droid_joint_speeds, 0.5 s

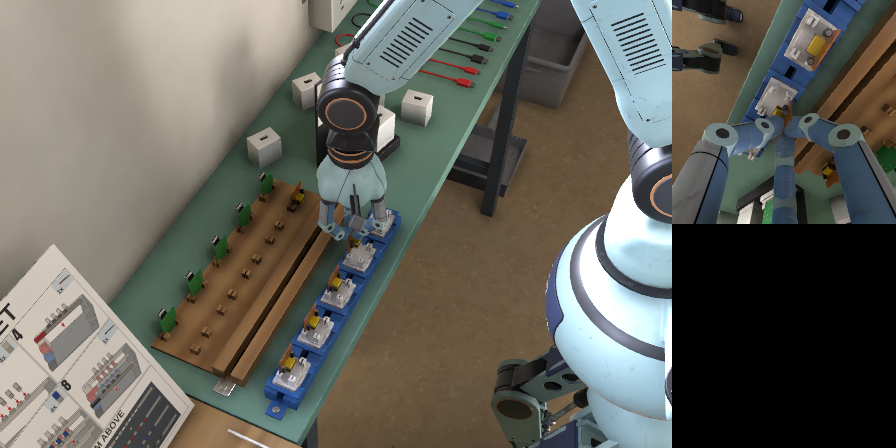R joints -4 18 124 0 33 17, 376 30 87, -2 1 -100, 98 -22 -2, 0, tips 0 -8 145, 6 4 144, -6 4 144. Torso joints 292. Base. Camera 215 805 1031, 15 -63 -76, -97 -23 0

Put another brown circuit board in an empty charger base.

[0.03, 0.02, 0.00, 0.09, -0.01, -0.14, 1.00, 0.000, 0.000, 0.000, 0.000, 0.000, 0.000, 0.000, 0.000, 0.000, 0.000, 0.000, 0.000, 0.000]
